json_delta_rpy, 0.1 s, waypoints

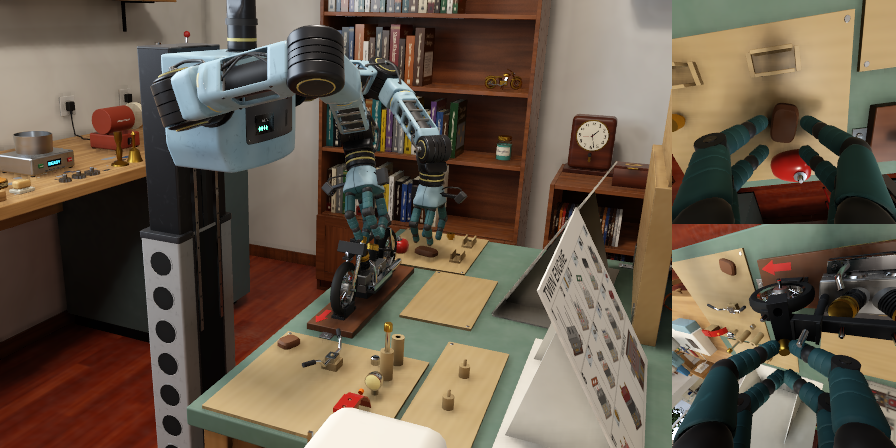R 370 -82 971, 33 -42 -85, 14 91 -40, 7, tips 18 -11 130, 19 12 130, -19 5 130, -19 -5 130. L 378 309 855, 0 0 -100, -14 -99 0, 32, tips 19 24 131, 19 -24 131, -19 -25 131, -19 25 131. Base. Camera 803 -1242 1370, -38 88 -29, 91 40 2

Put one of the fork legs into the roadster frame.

{"right": {"position": {"x": 0.4, "y": 0.4, "z": -1.5}, "rotation": {"roll": 0.0, "pitch": 0.0, "yaw": 0.1}, "grip": 0.04, "thumb": {"thumb_x": -0.5, "thumb_y": -1.0, "thumb_z": 0.0}, "index": {"index_x": 0.0, "index_y": 0.6, "index_z": 0.0}, "middle": {"middle_x": 0.0, "middle_y": 0.5, "middle_z": 0.0}, "ring": {"ring_x": 0.0, "ring_y": -1.5, "ring_z": 0.0}}, "left": {"position": {"x": -0.2, "y": -0.2, "z": 0.5}, "thumb": {"thumb_x": 0.0, "thumb_y": 0.2, "thumb_z": 0.0}, "index": {"index_x": 0.0, "index_y": 0.0, "index_z": 0.4}, "middle": {"middle_x": 0.0, "middle_y": -0.3, "middle_z": -0.5}, "ring": {"ring_x": 0.0, "ring_y": 1.1, "ring_z": 0.3}}, "base": {"forward": 0.2, "left": -0.1, "turn_left": 0.0}}
